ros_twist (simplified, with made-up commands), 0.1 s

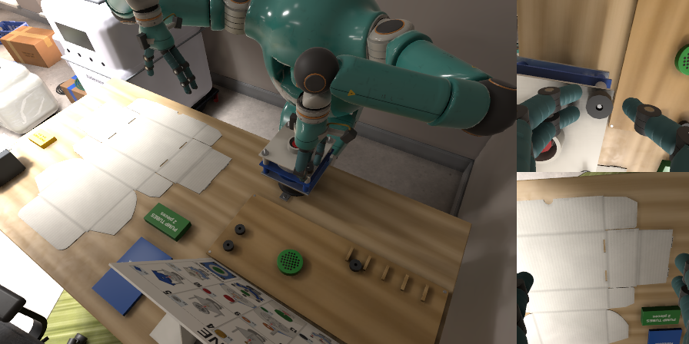R 438 -220 957, 0 0 -100, 0 100 0, 126, tips 0 -75 146, 12 74 147, -12 74 147. L 474 206 888, 1 0 -100, 99 13 1, 38, tips 0 27 145, 12 -27 147, -12 -29 147. Base. Camera 882 391 1406, -51 -40 -77, -55 83 -7

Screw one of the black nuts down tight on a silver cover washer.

right_twist: {linear: {x: 0.000, y: 0.000, z: 0.000}, angular: {x: 0.00, y: 0.00, z: 0.00}}
right_gripper: {position: 0.126}
right_thumb: {thumb_x: 0.000, thumb_y: 0.000, thumb_z: 0.000}
right_index: {index_x: 0.000, index_y: 0.000, index_z: 0.000}
right_middle: {middle_x: 0.000, middle_y: 0.000, middle_z: 0.000}
left_twist: {linear: {x: 0.000, y: 0.000, z: 0.000}, angular: {x: -0.01, y: 0.00, z: 2.02}}
left_gripper: {position: 0.037}
left_thumb: {thumb_x: 0.000, thumb_y: 0.000, thumb_z: 0.000}
left_index: {index_x: 0.000, index_y: 0.000, index_z: 0.000}
left_middle: {middle_x: 0.000, middle_y: 0.000, middle_z: 0.000}
cmd_vel: {linear: {x: 0.000, y: 0.000}, angular: {z: 0.00}}
